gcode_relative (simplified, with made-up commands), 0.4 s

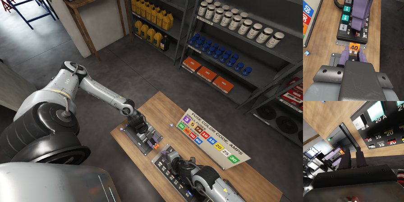R 297 74 132, -10 53 -84, -25 -83 -50, 20. L 283 157 112, 14 -69 -71, -98 -19 0, 28. Base. Camera 196 55 892, 26 40 -88, 84 -55 0

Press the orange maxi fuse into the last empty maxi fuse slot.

T1 G91 G1 X-4.4 Y34.5 Z12.2 A11.1 B-12.5 C14.9 S19.7
T2 G91 G1 X0.0 Y0.0 Z0.0 A0.0 B0.0 C0.0 S18.7
